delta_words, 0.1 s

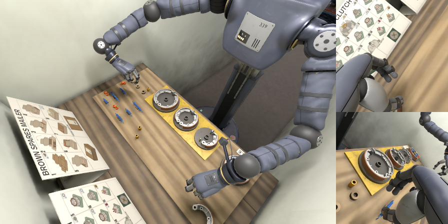R -175 658 640, 15 98 -16, 92 -19 -35, 31, tips 15 24 124, 23 69 125, 6 70 126, -10 40 66, -22 39 59. L 136 676 110, -8 99 -7, 96 10 25, 35, tips 15 -21 124, 24 -72 125, 6 -72 125, -10 -40 66, -21 -39 60. Base. Camera 800, 3 83 55, 100 -3 0

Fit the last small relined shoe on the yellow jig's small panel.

R left 14 up 2 away 3 tipnear 1 cw 1 open 1t500500500i500500500m500500500r500500500l501500500 L right 1 down 6 near 13 tipaway 1 ccw 13 tipright 1t500500500i500499500m500500500r500500500l500500500 B500500500
